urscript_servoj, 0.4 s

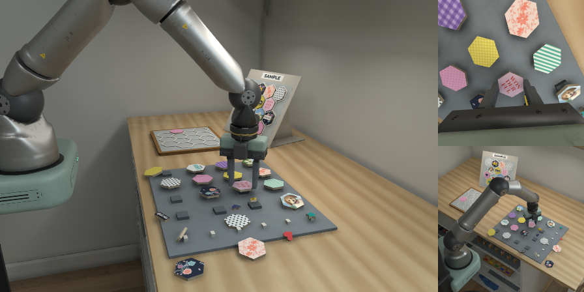R joints 28 42 13 98 -13 42 -65, 558 -169 856, 0 0 -100, 84 -54 0, 49. Torso joints 514. Camera 264 -940 1230, 27 91 -32, 96 -29 0
servoj([0.4839, 0.7301, 0.2277, 1.7049, -0.2236, 0.7302, -1.1408])
rq_move(141)
set_torso([0.514])

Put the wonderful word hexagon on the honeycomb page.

servoj([0.3914, 0.6359, 0.2442, 1.7636, -0.2052, 0.7651, -1.0401])
rq_move(155)
